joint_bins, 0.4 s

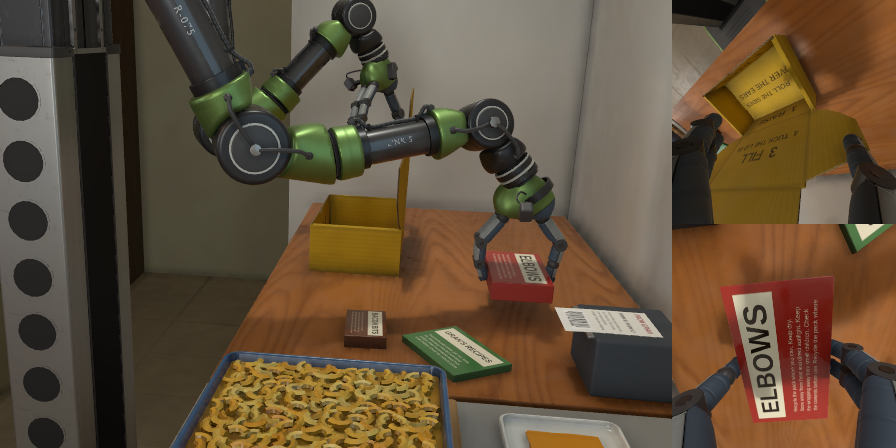R joints -19 20 80 -14 -62 -158, 635 -51 66, 1 1 -100, -100 1 -1, 84, tips 0 -50 145, 12 51 147, -12 51 147. L joints 24 -4 140 0 -104 -147, 402 314 223, 10 -34 -94, 63 75 -21, 126, tips 0 75 146, 12 -74 147, -12 -74 146. Torso joints 641. Base. Camera 449 -1122 419, -9 96 -26, 99 10 3

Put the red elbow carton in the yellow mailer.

111 87 191 122 103 141 140 128 128 128 128 128 128 128 128 128 128 128 128 128 128 128 255 128 128 128 128 128 128 128 128 128 128 128 128 128
